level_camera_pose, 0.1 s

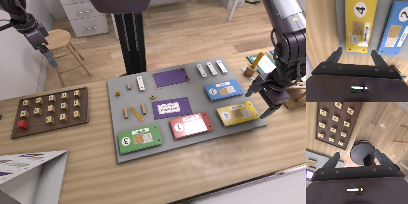R -421 446 508, 0 100 0, -67 0 74, 110. L 388 560 344, 0 100 0, -24 0 97, 92. Base. Camera 629, -2 84 54, 100 2 0
R395611377500600500433500574110 L597640336500600500476500597092 B500500500

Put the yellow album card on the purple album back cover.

hold
